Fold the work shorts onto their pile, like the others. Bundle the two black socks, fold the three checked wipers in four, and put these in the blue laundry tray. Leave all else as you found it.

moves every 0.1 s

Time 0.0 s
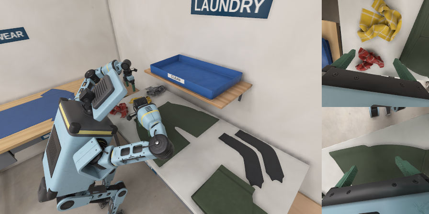C536 R470684437500600499440501580110e499640368 L429666552500600500561500421110e355633550

R500500500500500500493 L500500500500500500493
R510495494501502498500 L501503500501500498500
R525487486502506494489 L503507499503501496489
R534481480503509491500 L504509497504501495500
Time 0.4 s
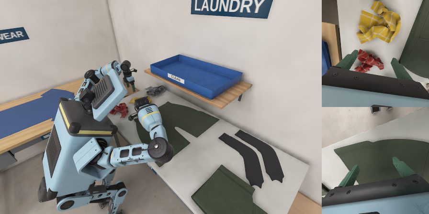C536 R477680433506600501445502583096e499640363 L430668552504600503561500421096e354634550

R537480478504509490493 L504509497505501494493
R537480478504509491500e493499469 L504509498505501494500
R537480479503509491494e493499472 L504510498504502494494
R537480479503510490500e493500476 L504510498504502494500
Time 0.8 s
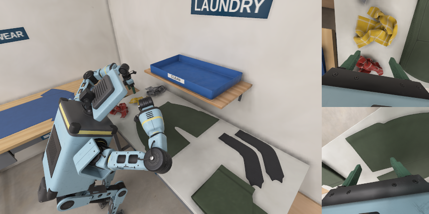C536 R493671423520598504457505590083e496640350 L432672551513599510559500419083e350636551

R536480479503509490493e493500479 L504510498504501493493
R536480478503509490500 L504509498504501494500e492510504
R537480478504509490493 L503509498504501494493e493508503
R537479478504509491500 L504510497504502494500e493506502
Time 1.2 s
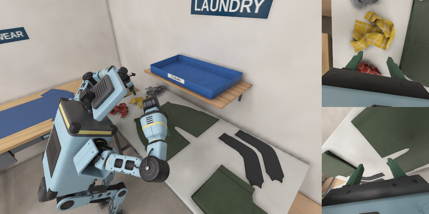C536 R509663413535594505471505596069e492641340 L433676550523596516558499418069e347639553

R537479478503509491494 L504509497505502494494
R537479478503510490500 L504509498505501494500
R536480479503509490493 L504509498504501493493
R536480478503509490500 L504509498504501493500
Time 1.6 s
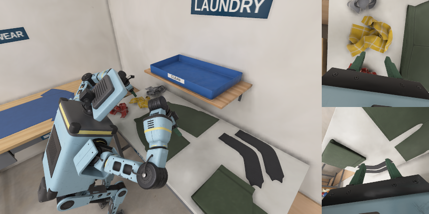C536 R524653403548587504485504599056e490643335 L435680549533592522556500417056e343642554

R537479478504509490494 L504509498504502494494
R537479478504509490500 L504509498504502494500
R536479478503509490500 L504508497504501494500
R526484484502507493500 L502506498503501496500
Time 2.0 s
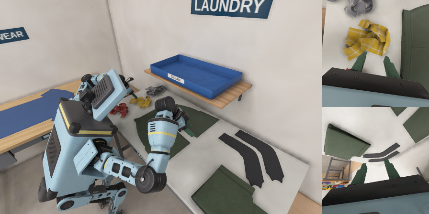C536 R540645392560580500499501600050e489644332 L437684548541587526554500416050e341645554

R511493493 L501503499
R502498499
R500500500500500499500 L500500500
hold
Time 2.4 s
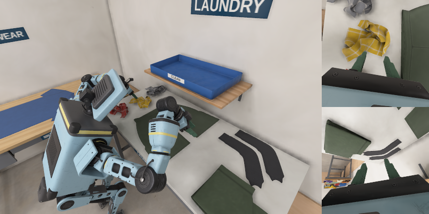C536 R541644392562579500501500600050e489644332 L437684548542587527554500416050e341645555

hold
R500512508501498499500 L505501498501500499500
R500529520501494498500 L512502496501499498500
R500540527500491498500 L517503495501499498500
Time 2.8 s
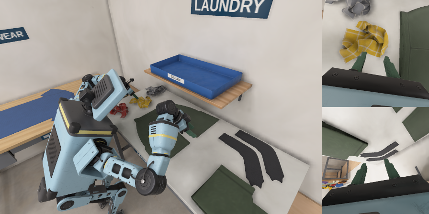C536 R541652397563577504495500600050e489647331 L440685547543586528554500416050e343645555

R501541529501490497500 L518503495501499498500
R502538530501490497500 L518504494501499498500
R503536531501490497500 L518504494502499498500e517495498
R504534533501490497500 L518504496
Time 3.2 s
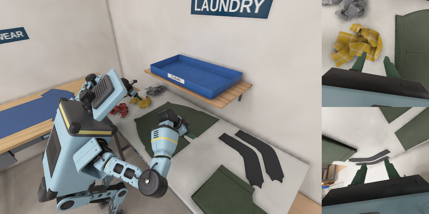C536 R543669410565574514480499598050e491652331 L448686544545584530556500417050e350644554

R504532533501490497500 L518504496501499498500
R505529534501490497500 L518505496501499498500
R506526535501490497500 L517504497502499498500
R506523535501491498500 L517505497
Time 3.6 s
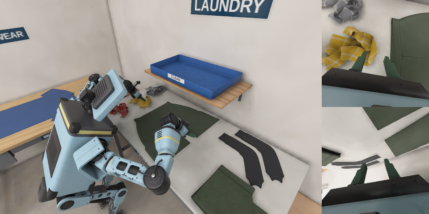C536 R545681425566571524465500594050e494655337 L456688542547582533557500418050e358644553

R507520535501492498500 L518506497500499499500
R508518537500493499500e509500524 L518505497500499499500
R509517538500493500500 L517505498
R510516539501493500500 L517507498500499500500
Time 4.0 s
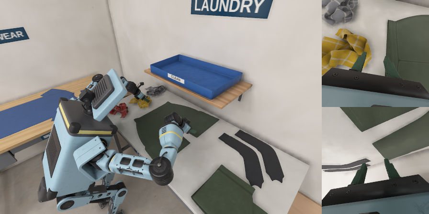C536 R549689442563571532455500589050e499656348 L464691541547582533558500418050e365644551

R511516540500494500500 L517507498
R513515541500494499500 L518506498500499499500
R514513542500494499500 L517507499500499499500
R515511543500494500500 L517507500501498500500
